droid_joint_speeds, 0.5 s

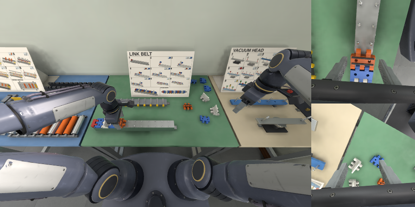R joints 19 -5 1 97 -19 83 -48, 325 -398 192, -1 0 -100, -52 86 0, 67. L joints -26 1 -11 125 -22 62 117, 308 191 82, 0 0 -100, -100 0 0, 67. Torso joints 435. Base. Head 0 53. Camera 46 -1 590, 60 0 -80, 0 -100 0

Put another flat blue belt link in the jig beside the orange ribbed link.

[-0.13, 0.12, 0.28, 0.26, -0.04, -0.22, 1.69, 0.39, 0.07, -0.30, -0.05, -0.48, 0.01, 0.70, -0.40, 0.39, 0.000, 0.000, 0.000, 0.000, 0.00, 0.00]
